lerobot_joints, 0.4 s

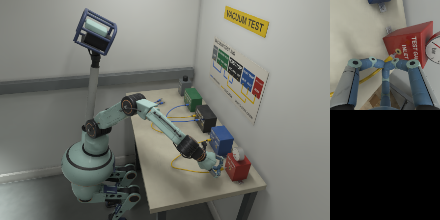R joints 55 33 66 56 54 -27, 544 -484 52, 69 -3 -73, 44 -77 45, 1, tips 0 -10 133, 4 3 129, -9 7 134. Torso joints 58. Base. Camera 75 -1176 911, 22 81 -55, 97 -25 2
{"j1.pos": 54.6, "j2.pos": 33.3, "j3.pos": 65.9, "j4.pos": 55.6, "j5.pos": 53.9, "j6.pos": -26.6, "grip.pos": 1, "thumb_x.pos": 0.0, "thumb_y.pos": -9.6, "thumb_z.pos": 133.4, "index_x.pos": 3.8, "index_y.pos": 2.8, "index_z.pos": 129.4, "middle_x.pos": -9.1, "middle_y.pos": 7.2, "middle_z.pos": 133.7, "t1.pos": 58.4, "forward.pos": 0.0, "left.pos": 0.0, "turn_left.pos": 0.0}

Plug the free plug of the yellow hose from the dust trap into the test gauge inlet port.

{"j1.pos": 54.1, "j2.pos": 33.2, "j3.pos": 66.0, "j4.pos": 54.8, "j5.pos": 52.9, "j6.pos": -25.1, "grip.pos": 0, "thumb_x.pos": 0.0, "thumb_y.pos": -0.6, "thumb_z.pos": 127.4, "index_x.pos": -2.2, "index_y.pos": -1.2, "index_z.pos": 125.4, "middle_x.pos": 1.0, "middle_y.pos": -0.9, "middle_z.pos": 125.4, "t1.pos": 58.3, "forward.pos": 0.0, "left.pos": -0.2, "turn_left.pos": 0.0}
